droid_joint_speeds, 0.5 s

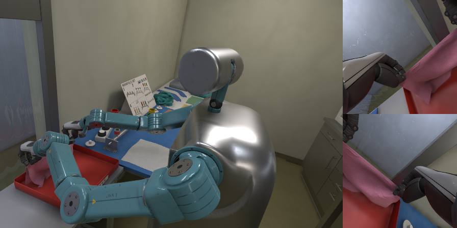R joints 55 12 -48 66 9 -58 44, 678 -126 112, 24 0 -97, 97 -2 24, 0, tips 11 48 119, 20 39 121, 5 62 124. L joints 55 4 -43 61 4 -58 41, 681 77 118, 24 -1 -97, -97 2 -24, 0, tips 19 -45 121, 24 -60 125, 4 -54 124. Torso joints 382. Base. Camera 47 558 724, 19 -89 -41, -94 -28 17

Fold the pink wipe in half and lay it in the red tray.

[-0.11, 0.04, -0.01, 0.12, -0.10, 0.01, 0.08, 1.00, 0.000, 0.000, 0.000, 0.000, 0.000, 0.000, 0.000, 0.000, 0.000, -0.10, 0.03, -0.02, 0.10, -0.07, 0.01, 0.06, 1.00, 0.000, 0.000, 0.000, 0.000, 0.000, 0.000, 0.000, 0.000, 0.000, 0.000, 0.000, 0.000, 0.000]
